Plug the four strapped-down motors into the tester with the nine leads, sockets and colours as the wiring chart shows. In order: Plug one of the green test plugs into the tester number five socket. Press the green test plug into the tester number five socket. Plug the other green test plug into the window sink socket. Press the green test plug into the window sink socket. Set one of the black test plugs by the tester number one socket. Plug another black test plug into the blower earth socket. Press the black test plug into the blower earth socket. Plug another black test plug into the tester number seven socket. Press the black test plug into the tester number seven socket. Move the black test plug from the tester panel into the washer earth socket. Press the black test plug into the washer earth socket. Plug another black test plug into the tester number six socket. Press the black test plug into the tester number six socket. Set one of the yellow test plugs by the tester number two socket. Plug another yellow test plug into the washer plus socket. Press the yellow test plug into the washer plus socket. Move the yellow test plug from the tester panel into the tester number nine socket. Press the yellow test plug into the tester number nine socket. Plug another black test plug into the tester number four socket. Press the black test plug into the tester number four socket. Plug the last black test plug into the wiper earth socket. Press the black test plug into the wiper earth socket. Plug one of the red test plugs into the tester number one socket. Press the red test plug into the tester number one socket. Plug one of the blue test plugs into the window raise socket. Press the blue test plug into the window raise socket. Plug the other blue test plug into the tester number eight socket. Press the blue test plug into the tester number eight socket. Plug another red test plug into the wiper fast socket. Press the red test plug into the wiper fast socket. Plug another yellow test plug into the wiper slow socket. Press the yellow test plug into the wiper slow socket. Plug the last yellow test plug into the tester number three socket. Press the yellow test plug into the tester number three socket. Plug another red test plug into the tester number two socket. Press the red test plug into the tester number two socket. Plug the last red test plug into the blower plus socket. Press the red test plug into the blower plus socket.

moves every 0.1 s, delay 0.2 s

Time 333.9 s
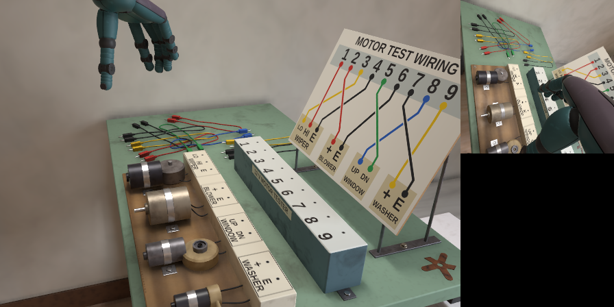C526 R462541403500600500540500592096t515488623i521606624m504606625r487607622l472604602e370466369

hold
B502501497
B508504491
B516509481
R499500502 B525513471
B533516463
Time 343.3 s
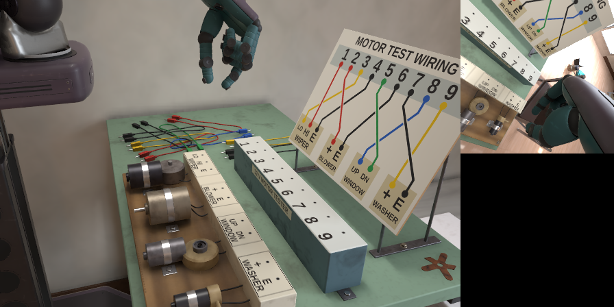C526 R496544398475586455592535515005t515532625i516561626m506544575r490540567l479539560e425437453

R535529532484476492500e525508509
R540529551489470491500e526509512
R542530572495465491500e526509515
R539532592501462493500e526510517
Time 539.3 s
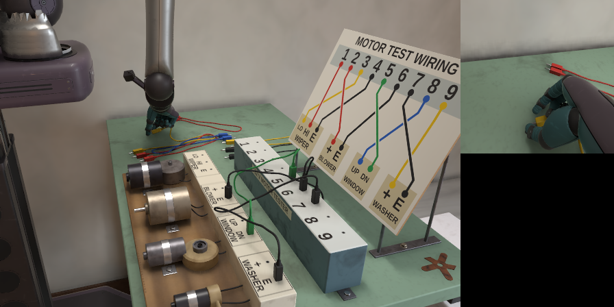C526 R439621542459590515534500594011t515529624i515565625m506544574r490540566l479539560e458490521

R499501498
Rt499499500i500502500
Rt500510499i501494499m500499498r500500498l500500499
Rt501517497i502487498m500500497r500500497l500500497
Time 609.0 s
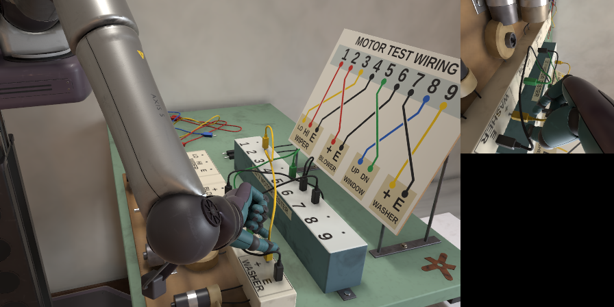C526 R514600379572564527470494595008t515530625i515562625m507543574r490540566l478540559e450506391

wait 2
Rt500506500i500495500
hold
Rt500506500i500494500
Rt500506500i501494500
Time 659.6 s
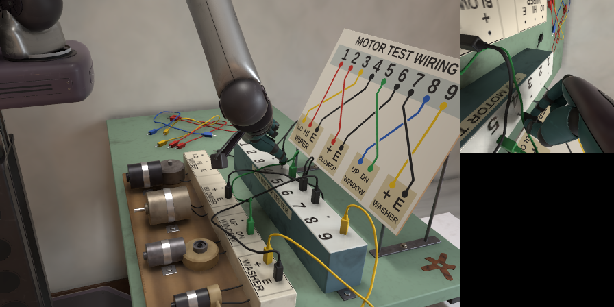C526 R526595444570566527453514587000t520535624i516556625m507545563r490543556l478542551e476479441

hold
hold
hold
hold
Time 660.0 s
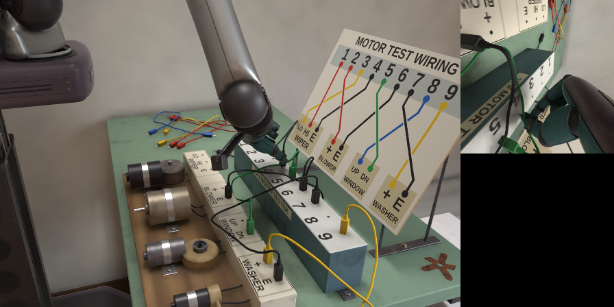C526 R526595444570566527453514587000t519536624i516556625m507545563r490543556l478542551e476480441

Rt499522492i504478490m500500501r500499501l500500501
R499500500t498512496i502489495m500498503r500500503l500500503
Rt497500499i500501499m499499506r500496506l500499505
R500499500t497496500i499505500m499499506r500498505l501498504
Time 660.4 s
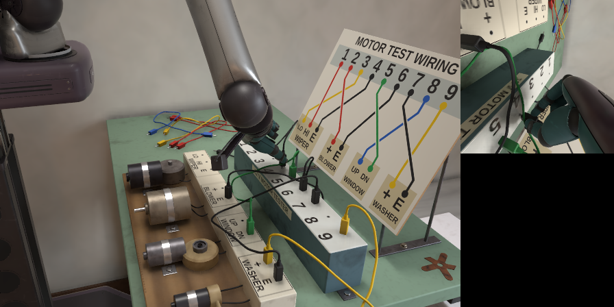C526 R525595444570566527453514587000t518536624i516557625m507545564r490543557l478542552e476480441

R501494501t496496501i499505501m500500505r500499503l500499503
R502490501t497496501m500500502r500500502
R502487502t499498501i500502500m500500502r500500502l500500502
R502488502t501500500i500500499m500500502r500500502
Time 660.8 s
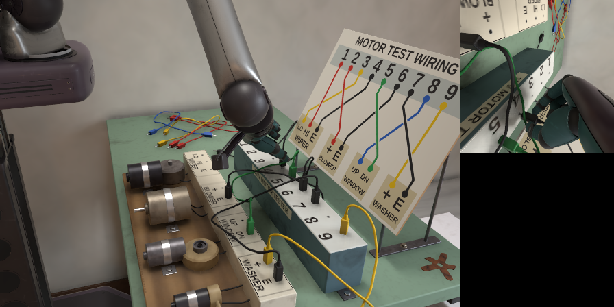C526 R526594444570566527453514587006t515531624i515562626m506544570r490541562l478540556e475479442

Rt501501500m500500502r500500502
Rm500500502r500500502l500500501
Rm500500502
R499499500m500500502
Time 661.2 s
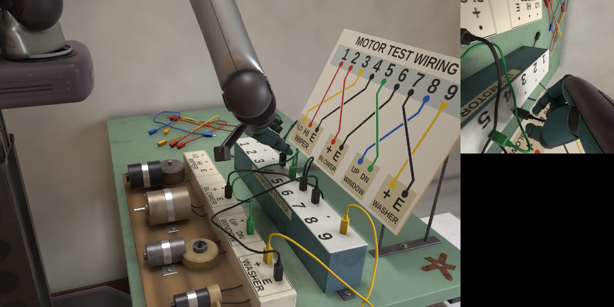C526 R527591444570566527453514587006t515532625i515562625m506544573r490540565l478540558e475477443

Rr500500501l501499501
hold
Rt500505500i500497501l501499501
hold
Rt500505500i501496500
Rt500505500i501493500
Rt500505500
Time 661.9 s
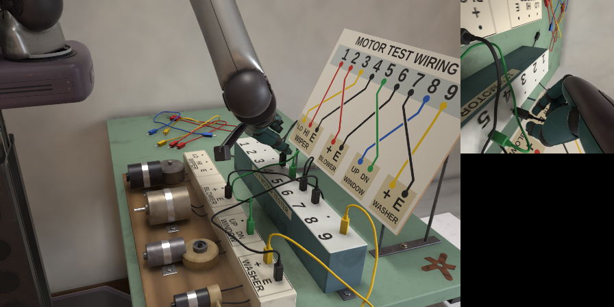C526 R527591444570566527453514587001t515536625i515560626m506544574r490540566l479539559e474477443

Rt500505500i501494500
Rt500504499i501494499
R499500500t501511496i502487496m500500498r500500498l500500499
R499502500t502517494i503482493m500500497r500500497l500500497
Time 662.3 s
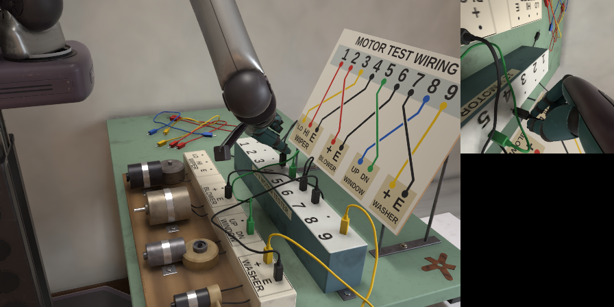C526 R527591444570566527453514587000t515539625i516556627m506544574r490540566l479539560e474477443

R499504499t501519493i503480492m500500497
R499506499t502520493i503480492m500500497r500500497l501500497
R498509498i502479491m500500497r500500497l501501498
R499511498m500500497l501501498
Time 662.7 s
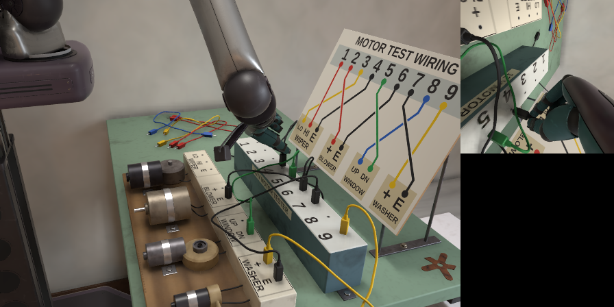C526 R527591444570566527453514587000t515540625i520554626m506544571r490540563l479539557e475477443

R499511498m500500497r500500497l500500498
R499511498t505519493m500500497l500500498
R499511498
R498510498m500500497r500501497l500501498
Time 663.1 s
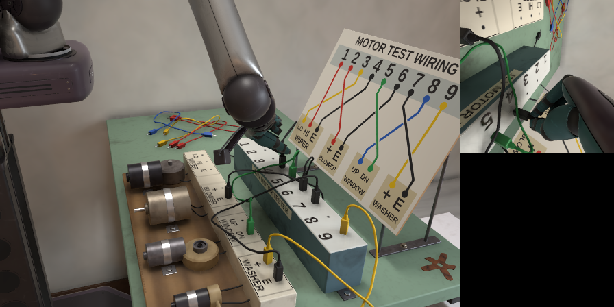C526 R527593444570566528453513587000t511541624i516552626m507544567r491540560l479540554e475479442

hold
hold
R499505499t506518493i504482493m500501499r499501499l500501499
R499501500t505512496i502489496m500500501r499500501l500500501
R499499501t504499499i500502499m500500506r500500504l501499504
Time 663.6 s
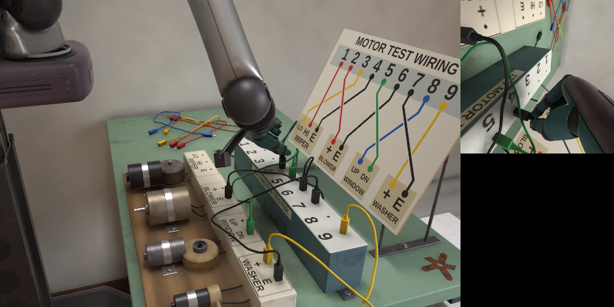C526 R527594445570565528453513587000t511541624i516552625m507544564r491541557l479541552e476479442

R499498501t504490500i499511500m500498508r500499508l501498507
R499498500t504489500i499512500m500499508r500499507
R498498500t503490500i498513500m500500502
Rt501496500i499505500m500500502r500500502l500500502
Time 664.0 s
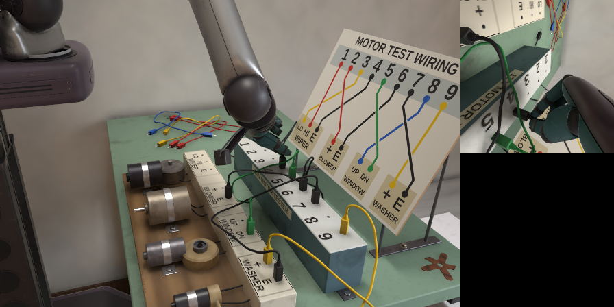C526 R527593445570566527453514587000t514536624i516557625m507543570r490540563l479539557e475478443

R496497499t500499500i500501500m500501502
R486489493
R475479488499501501500
R471466490498504505500t500501500i500499500
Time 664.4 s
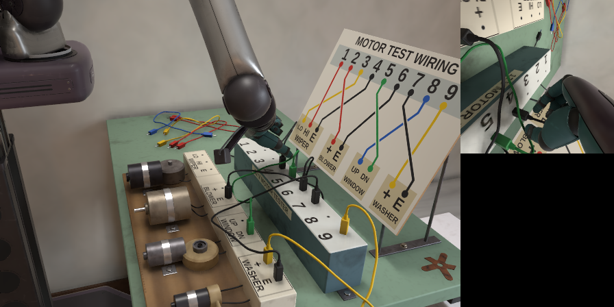C526 R526593444570566527453514587009t515529624i515565625m507543574r490540566l479539559e475477443

R474459499496508510500
R480460516496512514500
R485467531495514516500
R488477543496514518500
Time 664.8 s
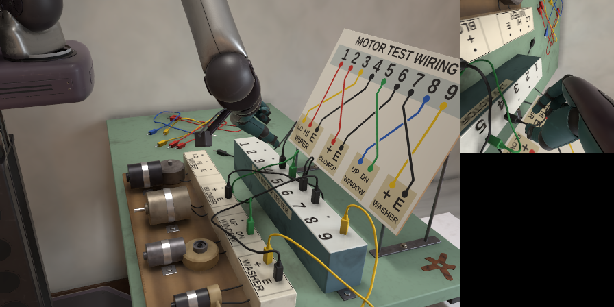C526 R518582442566572521457513589009t515530624i516564625m507544574r490540566l479539560e467464448

R489484549497514518500
R490490551497515518500
R490493552498515518500
R490496552499515518500
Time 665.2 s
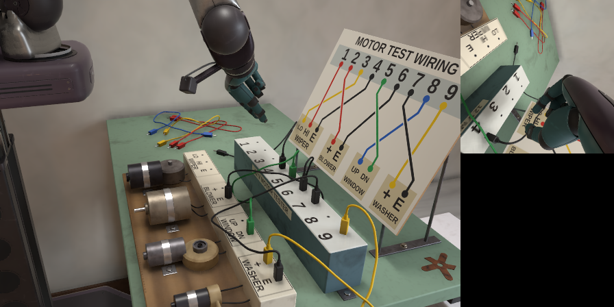C526 R513575455552585507470510595008t515530624i516564625m507544574r490540566l479539560e458454463

R490498551500515518500
R490500551500515517500
R490502550501515517500
R491507549502515517500
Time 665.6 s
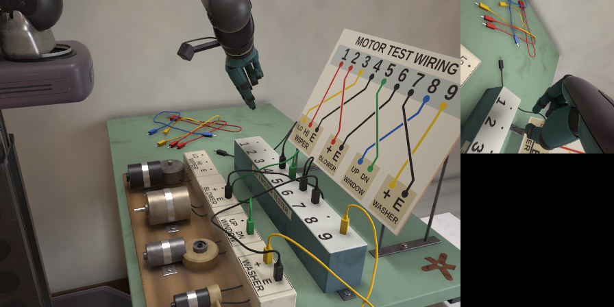C526 R509574473534594498486507599008t515530624i516564625m507544574r490540566l479539560e454451474

R491512547502515518500
R492519544503515518500
R493526540504515517500
R494534532504516517500
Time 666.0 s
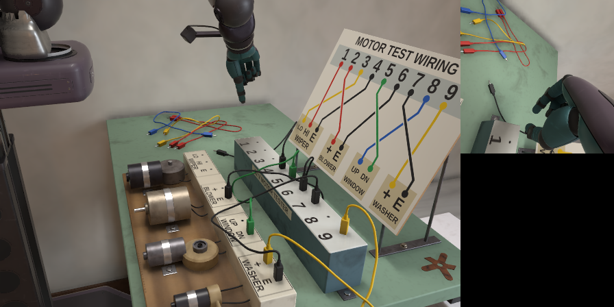C526 R505577489513599495502505600008t515530624i516564625m507544574r490540566l479539560e454454482

R496540525505516516500
R497544519506516516500
R498547514506515516500
R499548510507515516500
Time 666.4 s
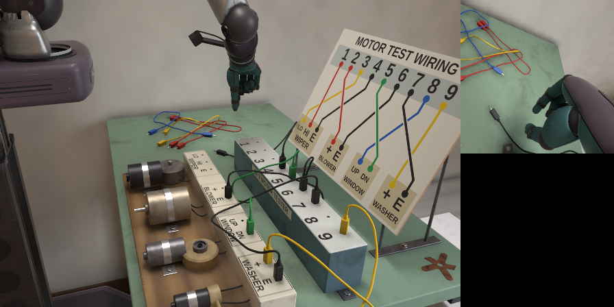C526 R503589501492600499520502598008t515530624i516564625m507544574r490540566l479539560e463464487

R499548507507515515500e534546492
R500544505507514513500
R500538502507512511500
R499525501505508507500
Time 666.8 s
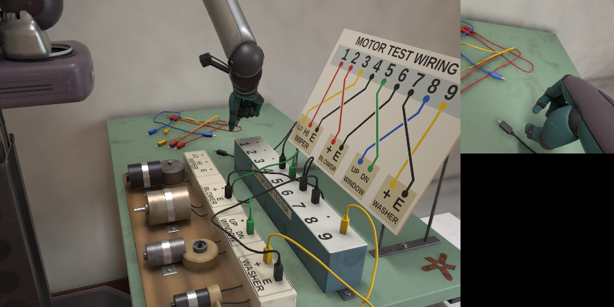C526 R502605505474596510537501593008t515530624i516564625m507544574r490540566l479539560e474479486

R499513500
R499504499501502501500
R499500499
hold
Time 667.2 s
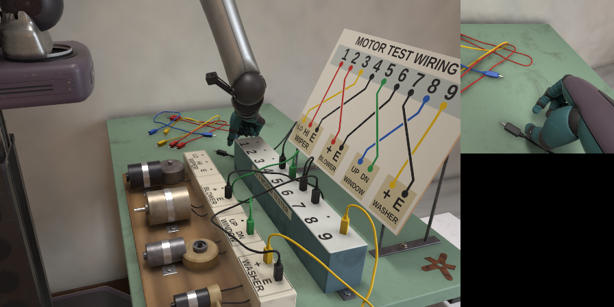C526 R502613506467593517545500589008t515530624i516564625m507544574r490540566l479539560e479486484

hold
hold
hold
R500500499
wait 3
R491503497497504494500
R482508496493508489500
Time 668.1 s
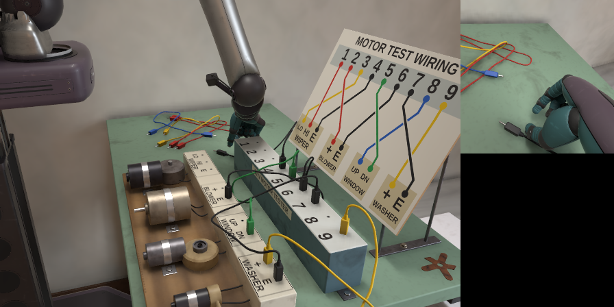C526 R502614506467593518546500589008t515530624i516564625m507544574r490540566l479539560e479486484

R477513496491511485500
R478517497490511486500
R485518498493508490500
R491516498
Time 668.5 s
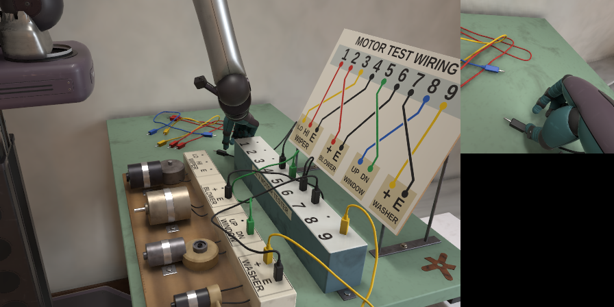C526 R498617505480597514554499584008t515530624i516564625m507544574r490540566l479539560e477483484

R496510499498502498500
hold
hold
R499504499
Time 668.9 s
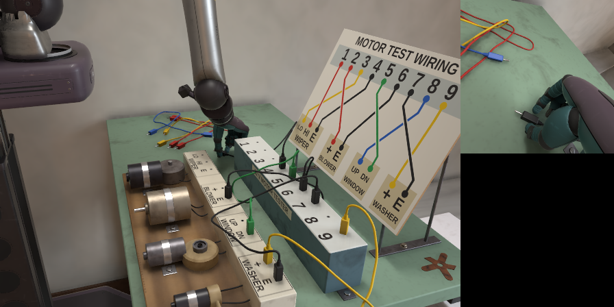C526 R495621504487599509558500581008t515531624i516564625m507544574r490540566l479539560e477484486

Rt499499501i499500500
hold
Rt499504500i500496500
hold
Rt500505500i501495500
Ri501494500
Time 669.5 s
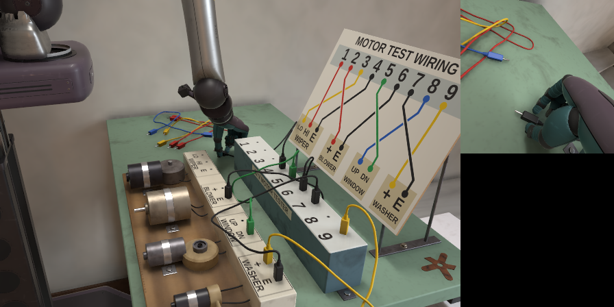C526 R495621504487599509558500581007t515531625i515563626m507544574r490540566l479539560e477484486

Rt500506500i501494500
Rt500509497i501492497
Rt502526490i504476489m500500497r500500498l500500498
Rt504538481i507466480r500500497
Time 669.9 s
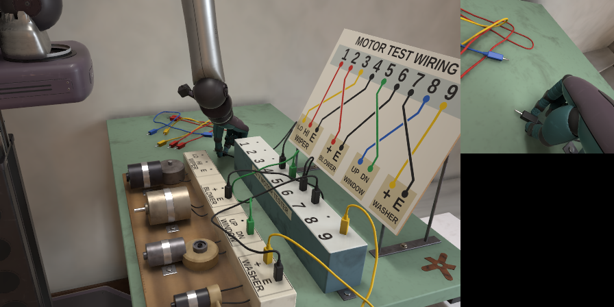C526 R495621504487599508559501581002t516533625i516557626m507544574r490540566l479539560e477484486

Rt504539481m500500497l501500497
Rt504540479i506467479m500500497r500500497
Ri507468480m500500497r500500497l501501497
Rt504537481i506469482m500500497
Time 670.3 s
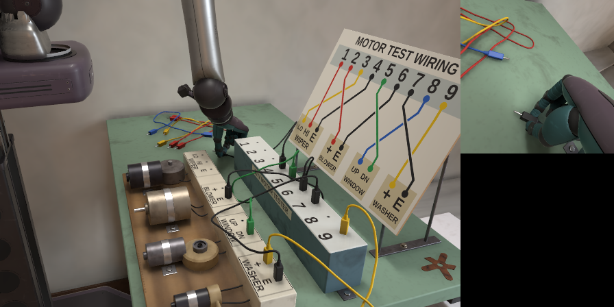C526 R495621504487599508559501581000t516534624i517554624m507544571r490540563l479539557e477484486

Rt504535483i506471484m500500497r500500497l500500498
Rt503532485i505473486m500500497l500500498
R500504502t503529487i505476488m500500497r500501497l500500498
R501503505t502527489i504478489m500500497l500501498
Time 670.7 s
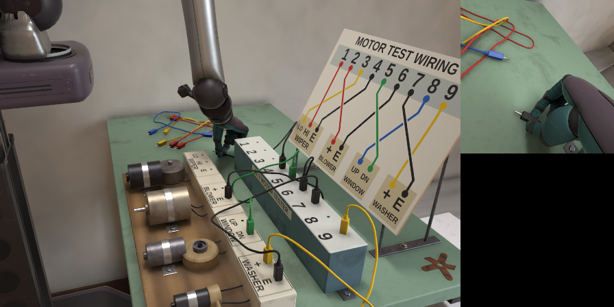C526 R495621504487599508559501581000t516535624i516555625m507544567r490540559l479540554e477484486

R501502508502498500500t503525490i504479490m500500497r500501498l500501498
R502502509504493503500i504480491m500501498
R503502507506487507500t503524491i503481492m500501498r499501499l500501499
R503503504507483510500i504480491
